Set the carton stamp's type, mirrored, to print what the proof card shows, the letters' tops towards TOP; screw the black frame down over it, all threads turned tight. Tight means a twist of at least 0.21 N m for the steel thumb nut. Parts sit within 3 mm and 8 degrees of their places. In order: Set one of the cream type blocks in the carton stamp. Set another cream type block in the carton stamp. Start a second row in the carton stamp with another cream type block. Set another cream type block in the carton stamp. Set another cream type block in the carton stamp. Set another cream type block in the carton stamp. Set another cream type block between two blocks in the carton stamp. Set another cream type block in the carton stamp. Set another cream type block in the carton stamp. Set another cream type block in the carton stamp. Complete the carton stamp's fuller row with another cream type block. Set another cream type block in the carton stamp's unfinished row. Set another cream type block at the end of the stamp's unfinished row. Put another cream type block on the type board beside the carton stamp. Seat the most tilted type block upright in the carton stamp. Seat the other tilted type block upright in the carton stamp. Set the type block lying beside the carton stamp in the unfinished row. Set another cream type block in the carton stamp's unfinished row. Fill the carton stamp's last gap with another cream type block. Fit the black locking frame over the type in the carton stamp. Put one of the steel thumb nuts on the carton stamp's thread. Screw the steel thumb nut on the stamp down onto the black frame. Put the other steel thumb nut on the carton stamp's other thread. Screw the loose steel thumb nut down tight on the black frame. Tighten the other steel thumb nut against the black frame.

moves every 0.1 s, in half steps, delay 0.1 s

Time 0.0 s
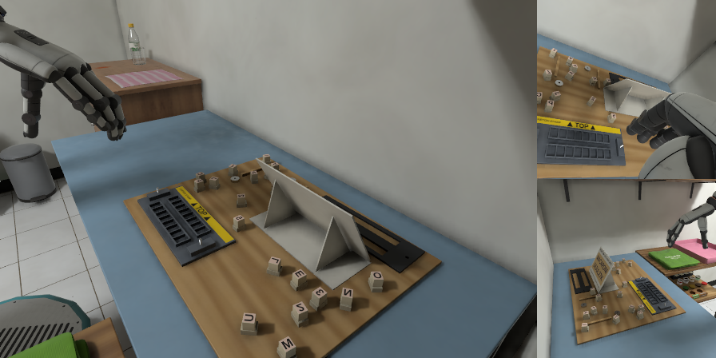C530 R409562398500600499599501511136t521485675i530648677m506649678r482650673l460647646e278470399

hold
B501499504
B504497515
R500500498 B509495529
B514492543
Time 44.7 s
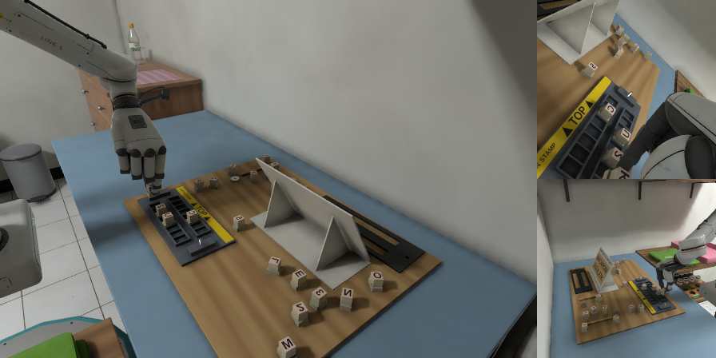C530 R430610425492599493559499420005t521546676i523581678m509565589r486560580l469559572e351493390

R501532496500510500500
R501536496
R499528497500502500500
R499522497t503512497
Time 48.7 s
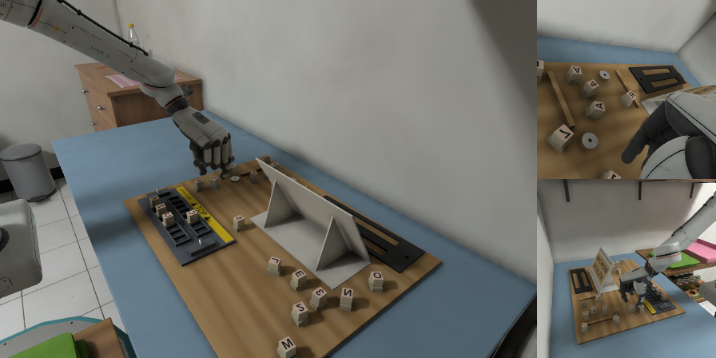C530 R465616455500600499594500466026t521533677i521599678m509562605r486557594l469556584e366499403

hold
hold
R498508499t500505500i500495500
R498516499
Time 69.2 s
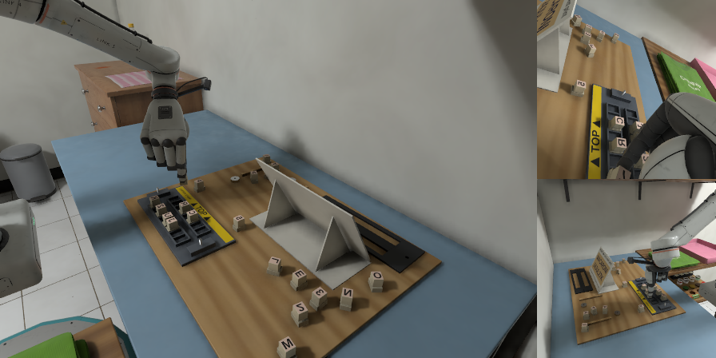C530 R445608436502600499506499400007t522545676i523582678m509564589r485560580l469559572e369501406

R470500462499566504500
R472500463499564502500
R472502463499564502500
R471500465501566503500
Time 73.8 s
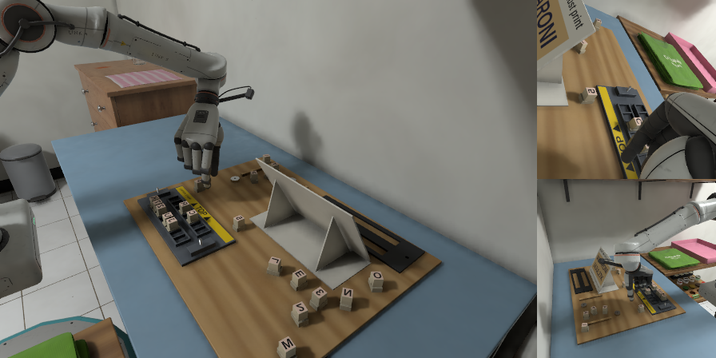C530 R469613445499600498499498400026t521533676i522600678m509562605r486557594l470555585e389518419

R584498554501436496500
R586500555501436496500
R584500554503438497500
R584498554503438497500
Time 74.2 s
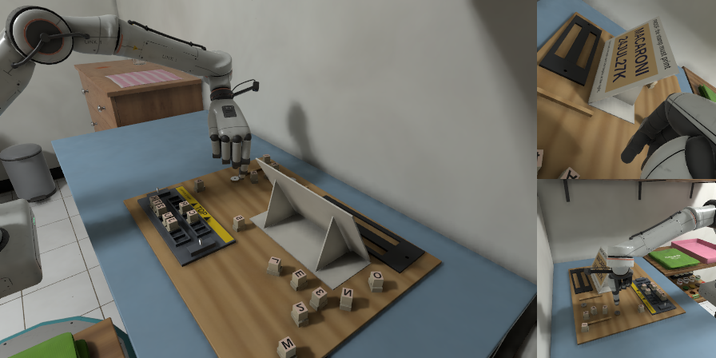C530 R488613458499600498545498411026t521533676i522600678m509562605r486557594l470555585e393524423

R577498550504442495500
R569500544504450495500
R546510531504466495500
R526518517504480495500
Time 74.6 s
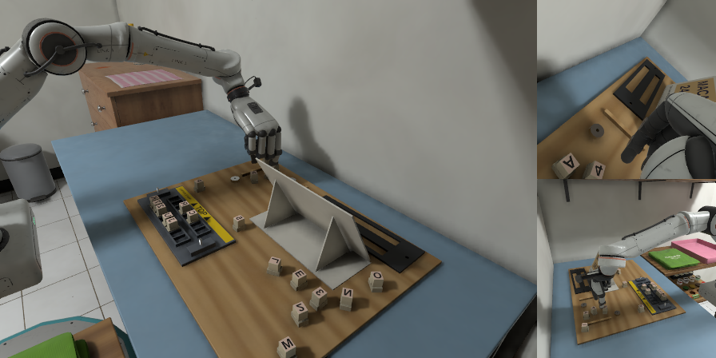C530 R504613468499600498576499435026t521533676i522600678m509562605r486557594l470555585e397529424

R510512506
R504502500501498496500
R501498498
hold
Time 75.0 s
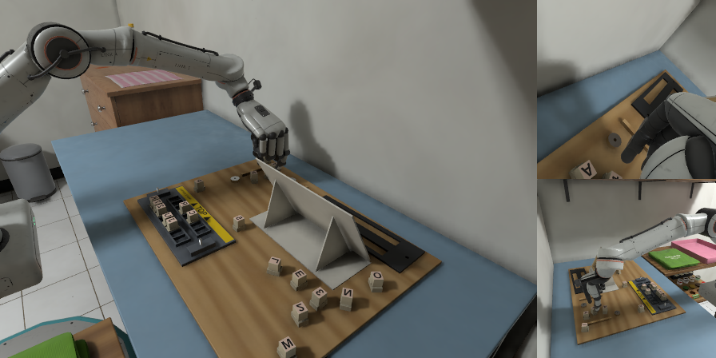C530 R506616470501600499580499440026t521533676i522600678m509562605r486557594l470555585e397529424

R498500499t500502500i499496500
R499508497t500505500i499494500
R497516497i500494500
R497524497t500504500i500493499
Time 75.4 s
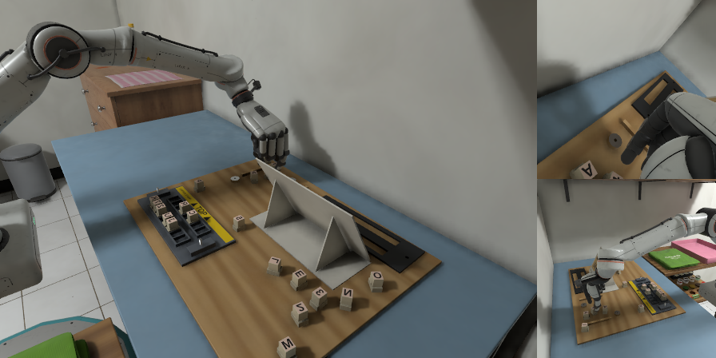C530 R506617470501600499580498440021t521536676i521596678m509562605r486557594l470555585e397530424

R499524497t500503500i500493499
R499516497t500503500i500494500
R499508497t500504500
Rt500504500i501496500
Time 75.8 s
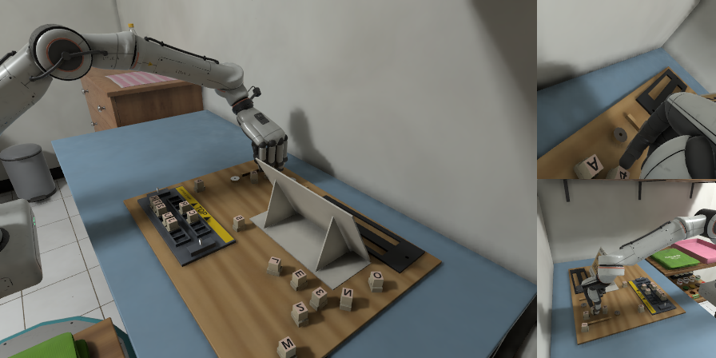C530 R506622470501600499580498440014t521540677i522589678m509562605r486557594l470555585e397530424

Rt500504500i501494500
Rt500504500
Rt500504500i500495500
R498494499t500502499i500497499
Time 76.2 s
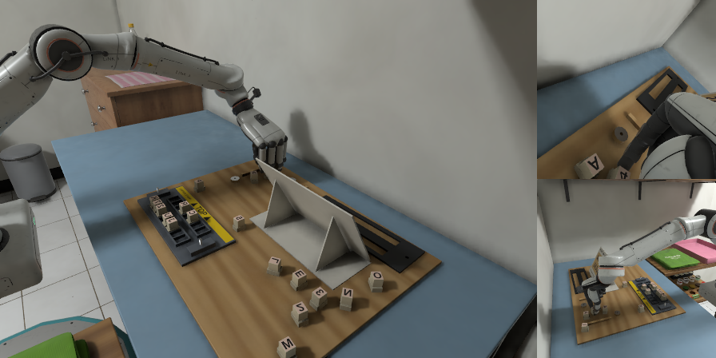C530 R506622470501600499580498440008t522544677i523584679m509562605r486557594l470555585e398531424

R498486499t500507498i501493497m500500498r500500498l500501498
R497468497t501511497i502489496m500499495r500500496l501500496
R493452491502506501500t501513496i502489496r500500496l501501496
R478442470502522501500t501513497m500500495r500500496l501501496
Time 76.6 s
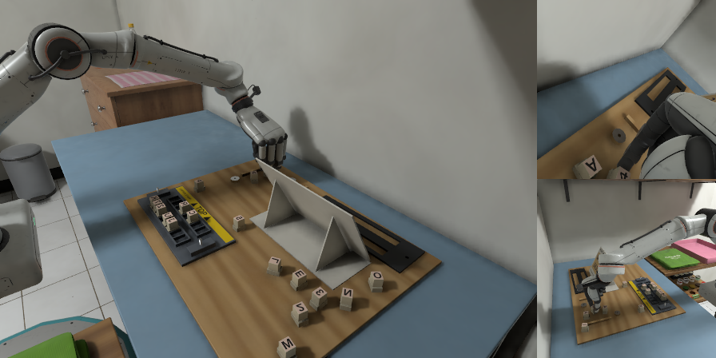C530 R505618470501600499579498439006t521545676i523582678m509562602r486557591l470556582e396528423

R461446446500538500500i502489497m500500495r500500496l501501496
R445464427499550502500r500501496
R438486418499558502500m500500496r500501496l500501497
R436498412497564501500t501511497i501488496m500500496r500501496l500501497
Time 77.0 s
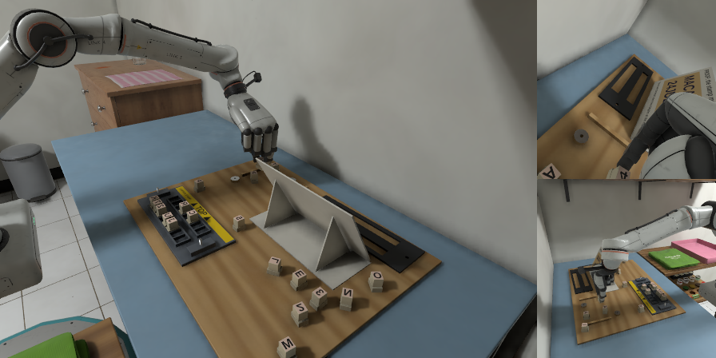C530 R496608457502600500557499418005t522546676i523583678m509562596r486558586l470557578e392521419

R435500414497564503500
R433500414499562504500m500500496r499501496l500501497
R433500414499562504500
R432500411499564504500m500501497r499502498l500501498
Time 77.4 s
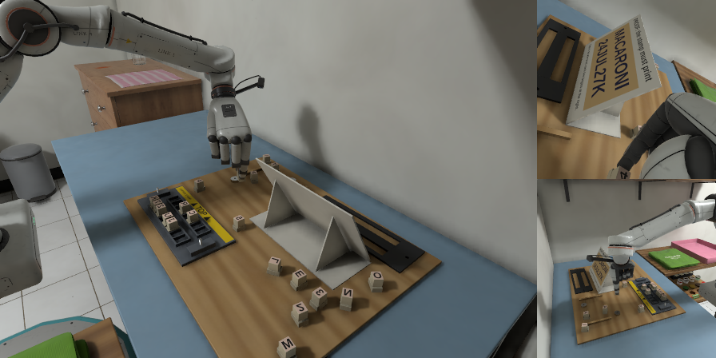C530 R482608439503600500513500401005t521546676i522583678m510562592r486559581l469558574e390515413

R434500412499564504500
R434500412498564506500m500502498r500502499l500501499
R433500413498564506500
R434500412499564504500
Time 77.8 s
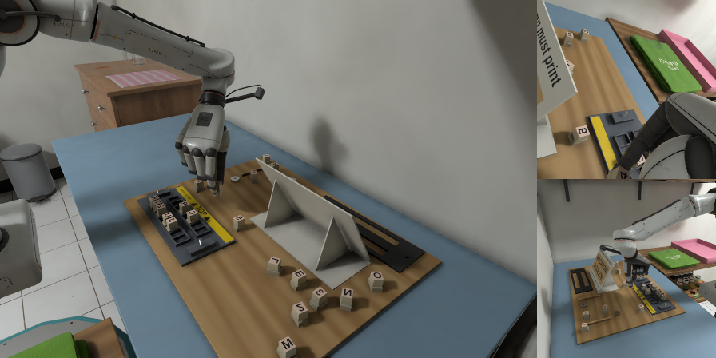C530 R468608420502600500466500406006t521546676i522583678m510564589r486560580l469559573e388510404

R435500414499562504500
R439500420499558504500
R445500431499550504500
R461508450499536504500
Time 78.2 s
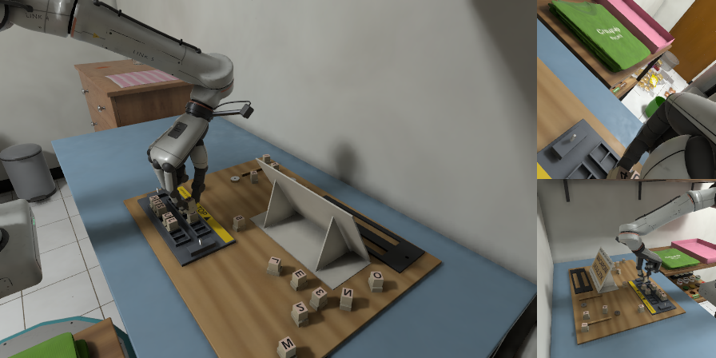C530 R455609402502600499429501430007t521546676i522583678m510564589r486561580l469560572e384505394

R478514470499522504500
R490510487
R495504496
hold
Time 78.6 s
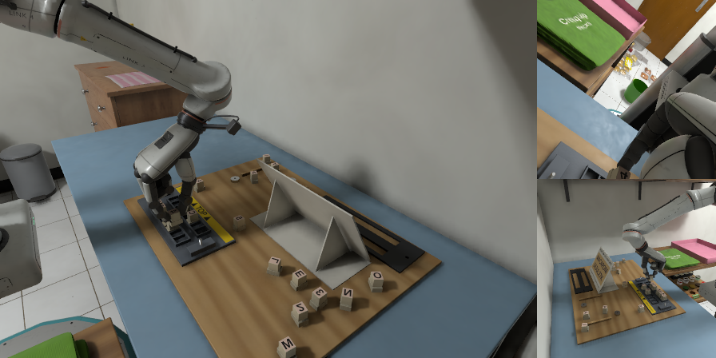C530 R450611396500600499420500441007t521546676i522583678m510564589r486561580l469560572e384505393

hold
R498512499500504500500
R498528499
R498534499500504500500
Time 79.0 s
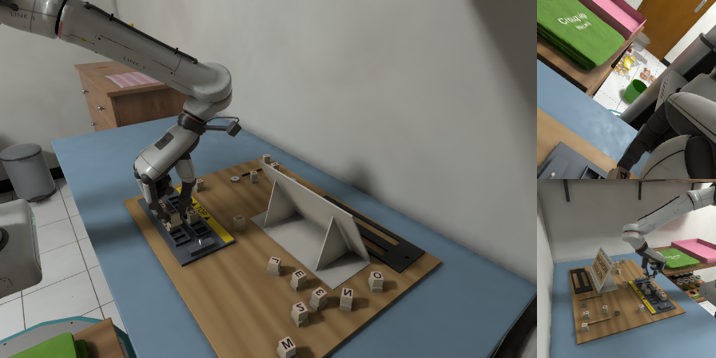C530 R450613396500600499419499442007t521546676i522583678m510564589r486561580l469560572e386506393

R498526499
R498520499
R498516499
R498512499
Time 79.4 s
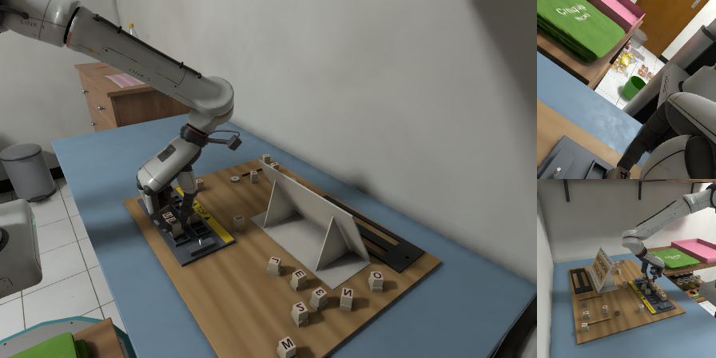C530 R450619396500600498418499443007t521546676i522583678m510564589r486561580l469560572e388507394

R498508499
hold
hold
Rt501509498i501491498
Rt500503499i500497499
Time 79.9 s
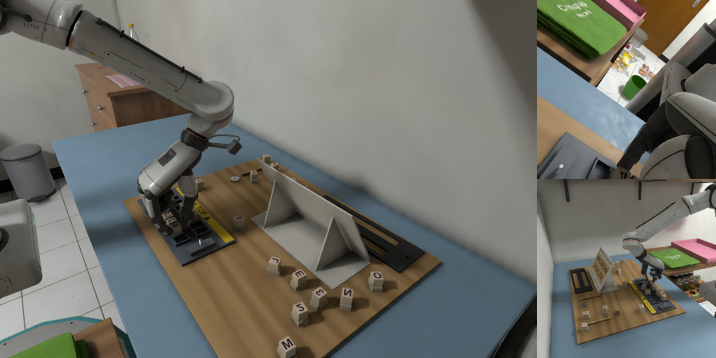C530 R450620396500600499418499443008t521545676i522583678m510564589r486561580l469560572e388507394

Rt500499500i500501500
Rt500499500
Rt500498500i500502500
Rt500498500i499502500
Rt500494500i499508500m500499502r500499502l500499502
Rt500490500i499513500m500500503r500498506l500500504
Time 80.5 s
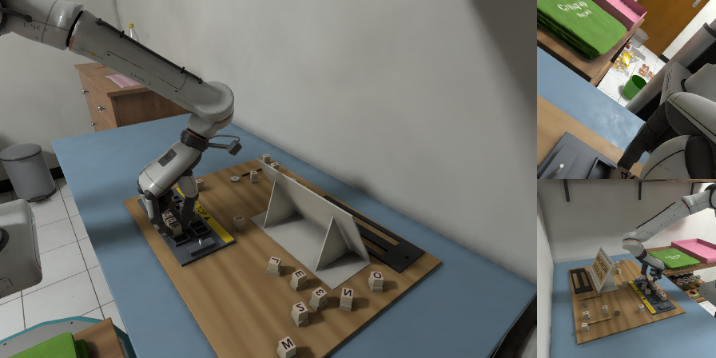C530 R450621396500600499418499443011t521542677i522585678m510564589r486561580l469560572e388508394

Ri499513500m499498510r500498505l500498505
Rt500495500m499499506r500498509l501497508
Rt500499500i500503500m499499510
Rm500500508r500499506l501500503
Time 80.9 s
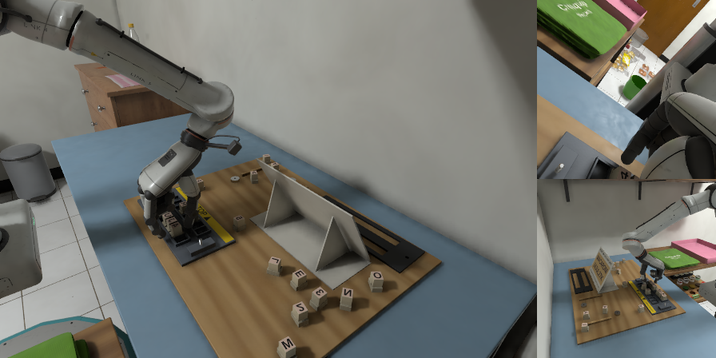C530 R450621396500600499418499443026t521533677i521600678m509562597r486558588l469557580e388508394

R499496497r500500503l501500502
R502478494500498500500r500500503l501500502
R511460489500492500500m500500502
R533462470500478500500l500499502
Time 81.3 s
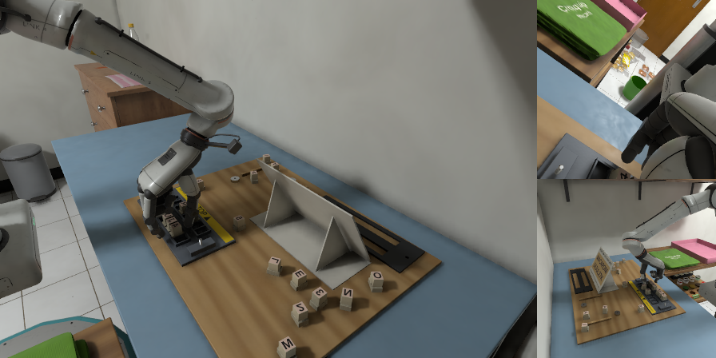C530 R451618396500600499419499442026t521533677i521600678m509562604r486557593l470556583e387507393

R560474451500464500500
R579488435500454500500
R586496429498450499500l501500500
R589500426499446497500
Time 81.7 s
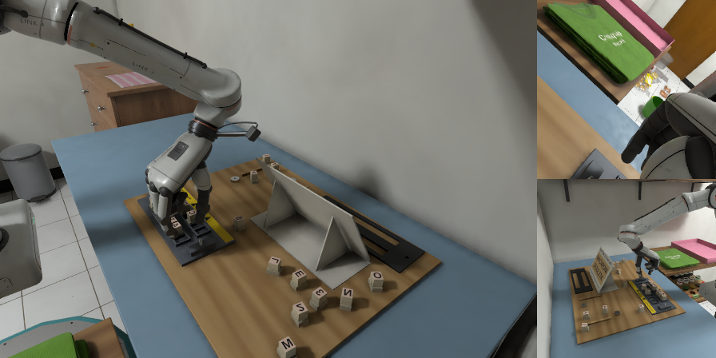C530 R465613385499600499439499421026t521533677i521600678m509562605r486557594l469555585e391509391

R592500424499444497500
R593498423497446497500
R592498424498446495500
R591498426500444496500
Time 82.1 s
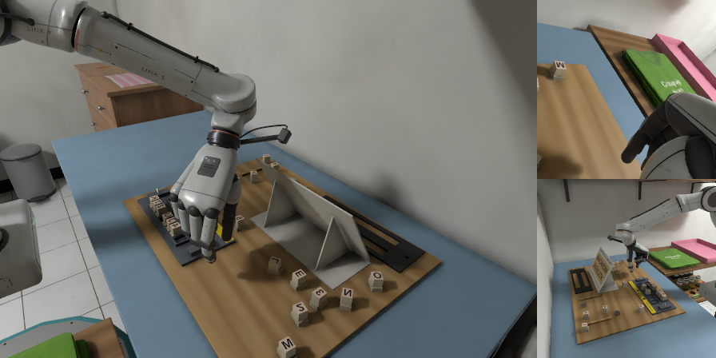C530 R485613369499600499475499403026t521533677i521600678m509562605r486557594l470555585e395511387

R590498424500444496500
R590498424500446496500
R589498426500446496500
R582498433498452495500
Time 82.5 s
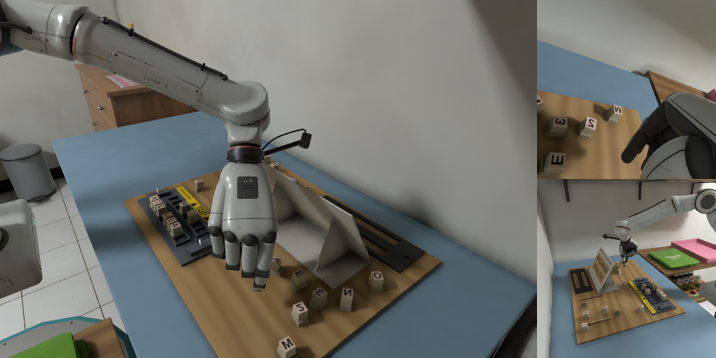C530 R505613353498600500516500401026t521533677i521600678m509562605r486557594l470555585e399515380

R569500444498458493500
R545508462500472494500
R524516477500484496500
R509514493
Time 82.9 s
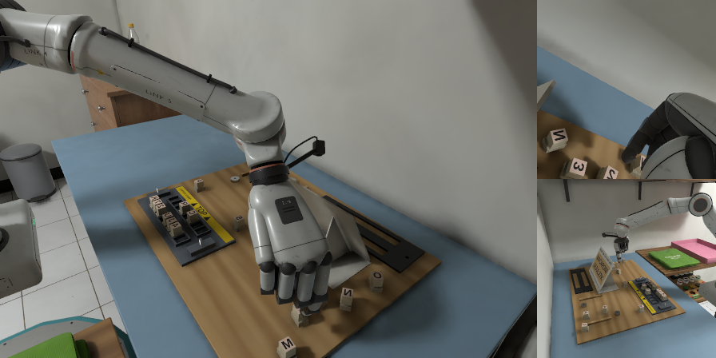C530 R518615342498600500541500409026t521533677i521600678m509562605r486557594l470555585e403518375

hold
hold
hold
hold
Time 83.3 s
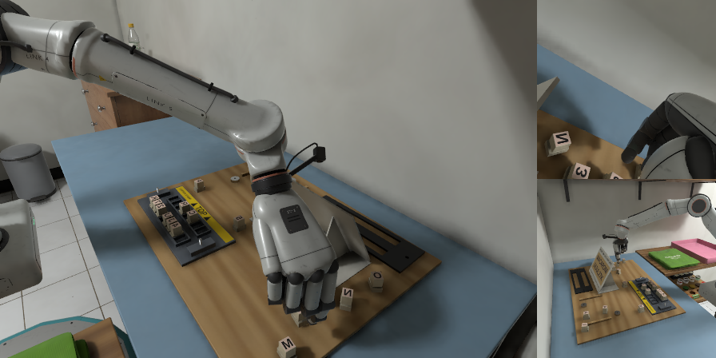C530 R519616342500600499543499410026t521533677i521600678m509562605r486557594l470555585e403518375

hold
R496496500
hold
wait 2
R496508500t500503500i500496500
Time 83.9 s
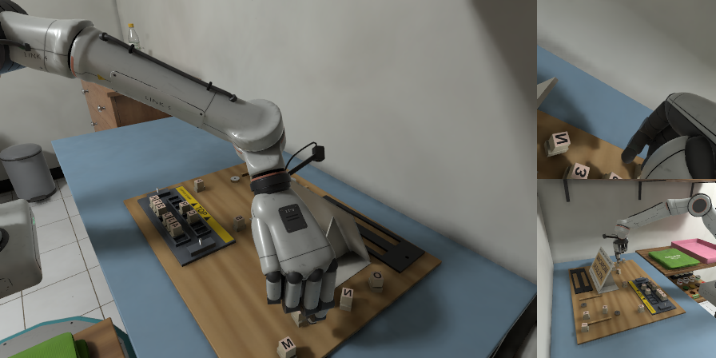C530 R519616342500600499543499410026t521533677i521600678m509562605r486557594l470555585e403518375

R496516500t500505500i500494500
R497522501i500494500
R497522501t500504500i500494500
R497516501t500504500i500494500
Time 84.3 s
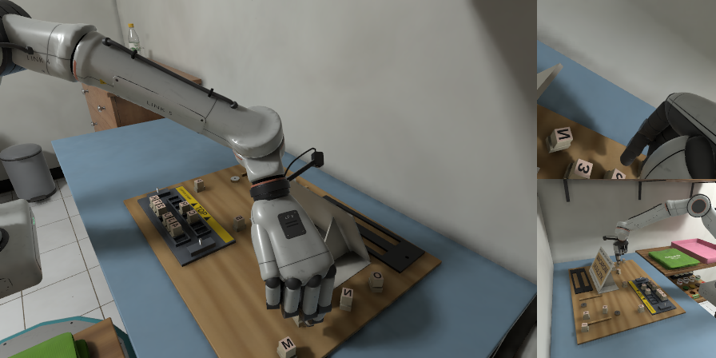C530 R519620342500600499543499410019t521538677i522594678m509562605r486557594l470555585e404519375

R498506499t500504500i500494500
R498500499t500504500i500494500
Rt500504500i500494500
Rt500504500i501493500
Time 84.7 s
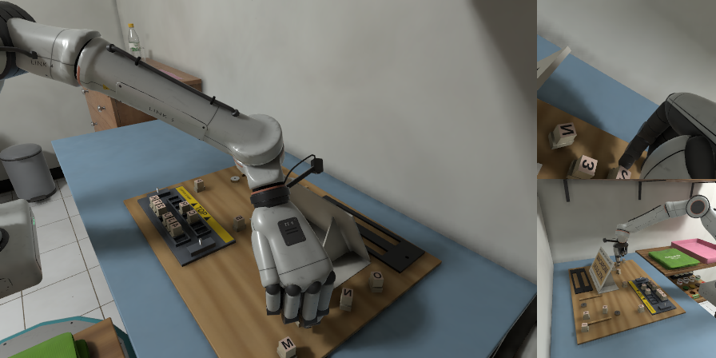C530 R519622342500600499543499410011t521543677i522587679m509562606r486557594l470555585e404520375

Rt500504500i501493500
R497492501t500501500i500497499
R497486501500498500500t501506498i501494497m500500498r500500498l500500499
R495468502t501511497i502490496m500499495r500500496l500500496
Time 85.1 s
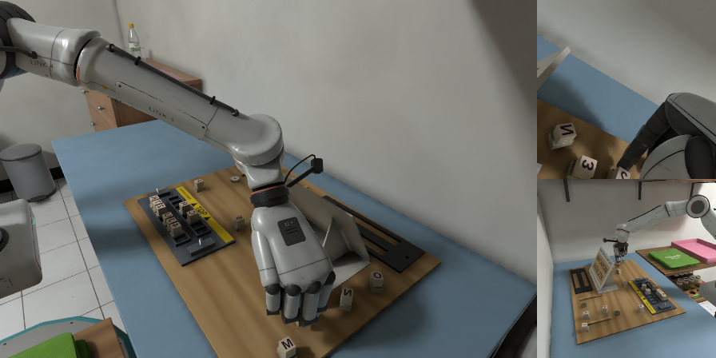C530 R519621342500600499543499410008t521544677i522583679m509562606r486557594l470555585e404519375

R489450506501494498500t501514496i502488496r500500496l501500496
R470438521501478498500m500500495r500500496l501501496
R449444538500462500500m500500495r500500496l501501496
R432460553500448500500t501512497r500500496
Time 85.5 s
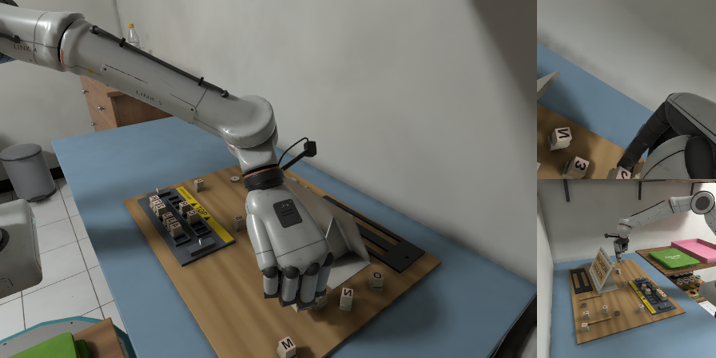C530 R515611345500600499553499415005t521545676i523582678m509562600r486557589l470556580e393509376

R422482562500440500500m500500496r500501496l500501497
R419494563502438501500m500500496r500501496l500501497
R420494561502440501500
R429494554502446501500m500500496r499501496l500501497
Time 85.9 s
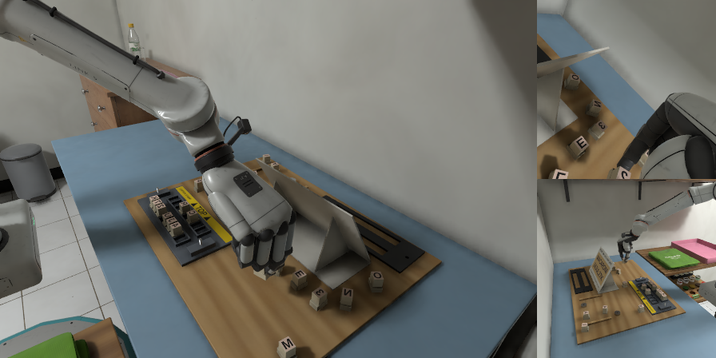C530 R498608358500600498585499447006t521545676i523582678m509562595r486558584l470558576e372498377

R439496547504452501500
R445498541504458501500m500501496r499501497l500501498
R449498538504460501500
R452498539504462501500t502512497m500502498r500502499l500501499
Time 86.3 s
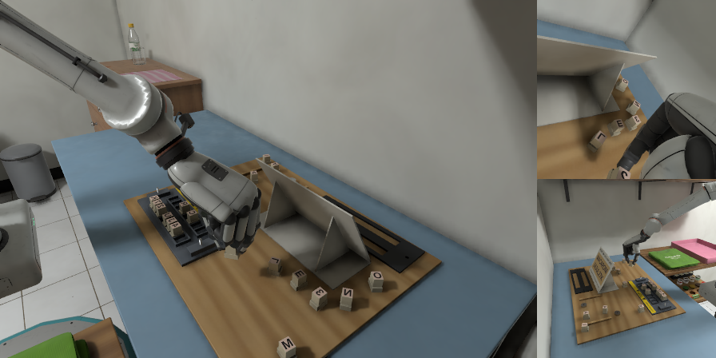C530 R485607368501600498598499481006t521545676i523582678m509563590r486559581l469559573e359494377

R456496536504464501500
R456496536503464503500
R453496537503464503500
R452498541504462501500
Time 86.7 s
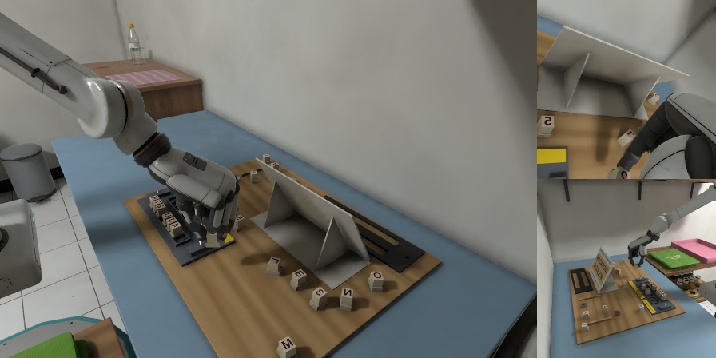C530 R474607376500600498600500508007t522545676i523582678m510564589r486560580l469560572e351492378

R446496545504456501500
R443496546504454501500
R440498549504452501500
R440504549504452501500
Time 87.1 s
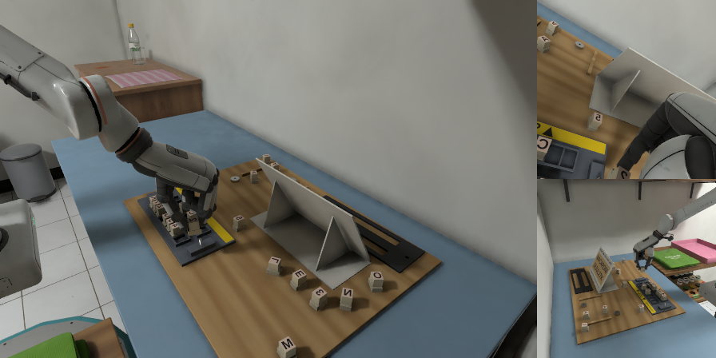C530 R462607386500600499592500540007t522545676i523582678m510564589r486560580l469560572e344492378

R456518536503464503500
R479528520503480503500
R493524508
hold
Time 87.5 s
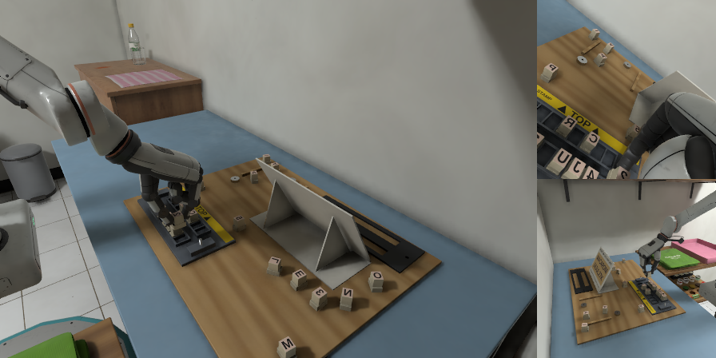C530 R454611393500600499580501560007t522545676i523582678m510564589r486560580l469560572e345492378

hold
hold
R500500500
hold
R500500500
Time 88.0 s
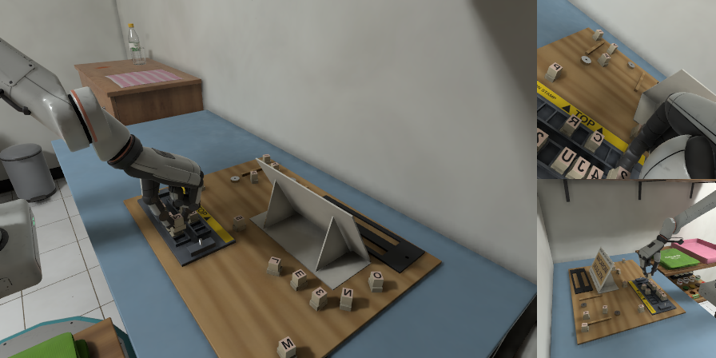C530 R454611393499600500580501560007t522545676i523582678m510564589r486560580l469560572e345492378

R500500500
hold
R500500500
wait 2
R500514500500502500500
R502528501500504500500
R500532500500504500500
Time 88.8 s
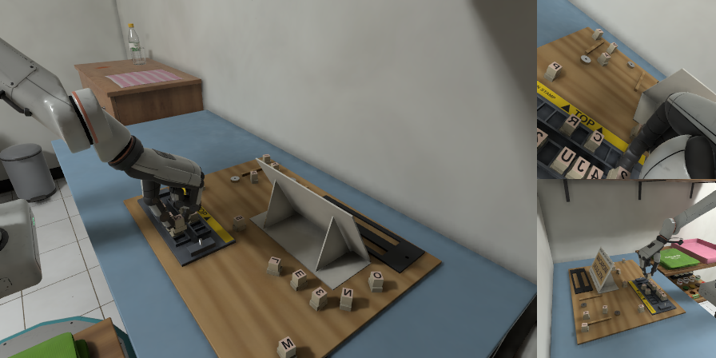C530 R455614393499600500581501559007t522545676i523582678m510564589r486560580l469560572e347492378

R500526500
R497522501
R498516499
R498512499
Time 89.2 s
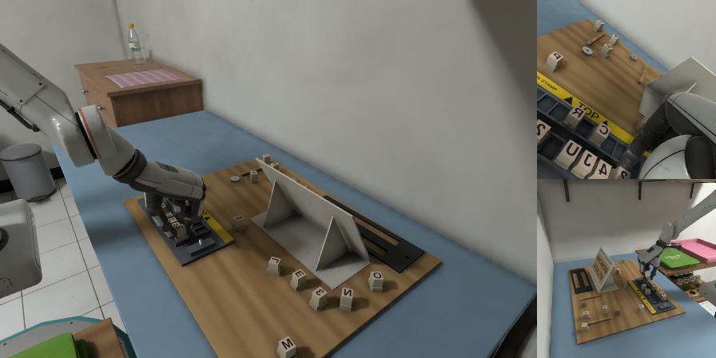C530 R455619393499600500582501558007t522545676i523582678m510564589r486560580l469560572e351492378

R500510500
hold
hold
Rt501509498i501492498r500501499
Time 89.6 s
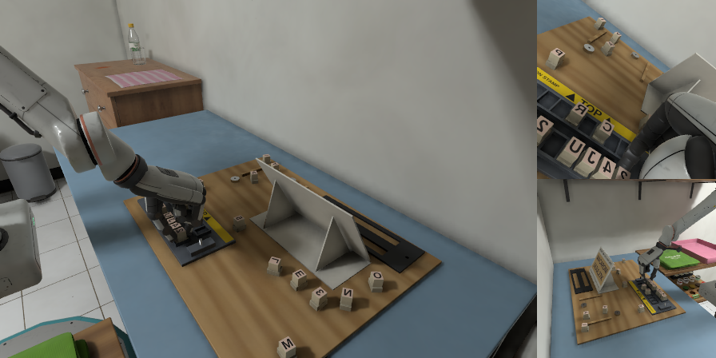C530 R455621393499600500582501558007t522545676i523582678m510564589r486560580l469560572e351492378

Rt500503499i500497499
Rt500499500i500501500r500499500
Rt500499500i500501500r500499500
Rt500498500i500502500
Rt500498500i500502500
Rt500495500i499508500m500499502r500500502l500499502
Rt500490500i499514500m500501505r500499505
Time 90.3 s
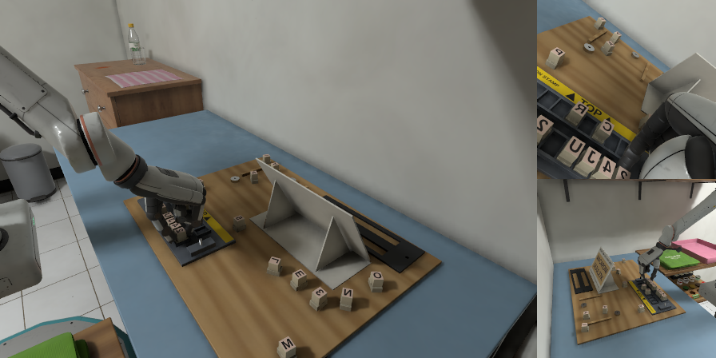C530 R455621393499600500582501558012t522542677i523585678m510564589r486560580l469560572e352492378

Ri499513500m499499507l501497507
Rt500495500m500496508r500498509l501499504
Rm499498509l501498507
Rm500500507r500499506l501499506
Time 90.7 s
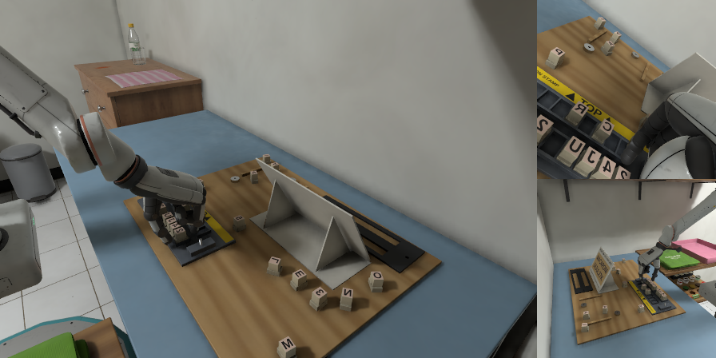C530 R455621393499600500582501558026t522533677i522599678m509561598r486558588l469557578e352492378

R500494500m500502505
R505476493m500500503r500500503
R514458482m500500502l500500501
R538462453500502500500
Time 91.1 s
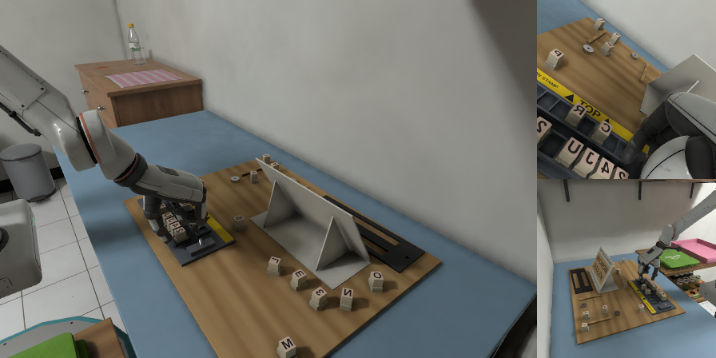C530 R456618392500600500582500558027t522533677i522600678m509562604r486557593l470556584e350492378

R565478422500504500500
R580494405
R582500401500504500500
R581500403
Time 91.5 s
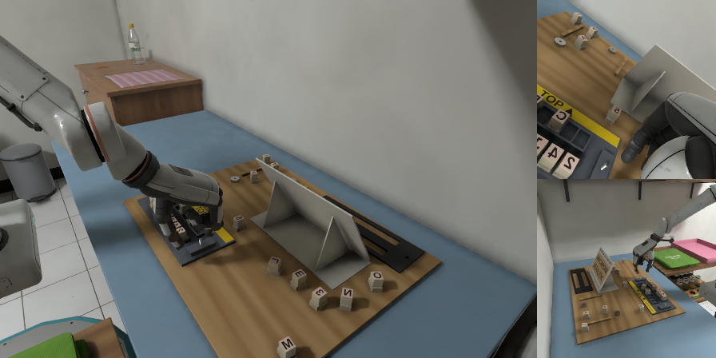C530 R470614375499600500583501556027t522533677i522600678m509562605r486557594l469556584e364495372

R580498405498504499500
R581498403498504499500
R579498404499504497500
R581500403499506497500
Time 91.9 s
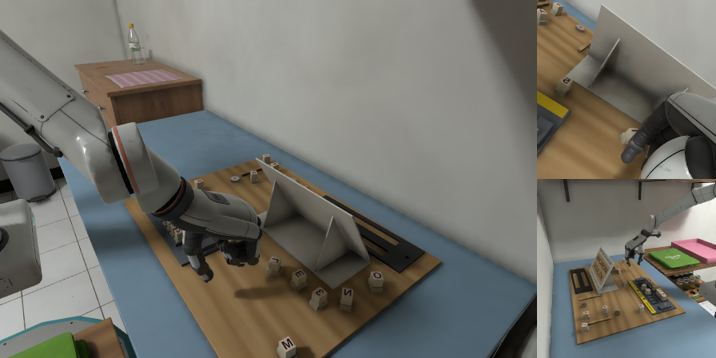C530 R488614354498600500584502554027t522533677i522600678m509562605r486557594l469556584e381503362

R581500403
R580498407499504497500
R573500413497504497500
R550510438
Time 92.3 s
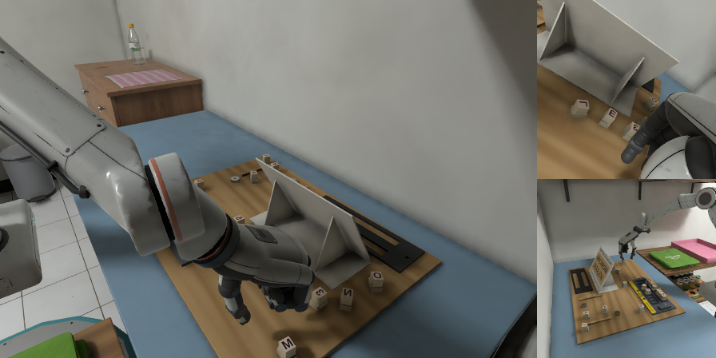C530 R506614332498600501586502551027t522533677i522600678m509562605r486557594l469556584e395517351

R528518468
R511512489500502496500
hold
hold
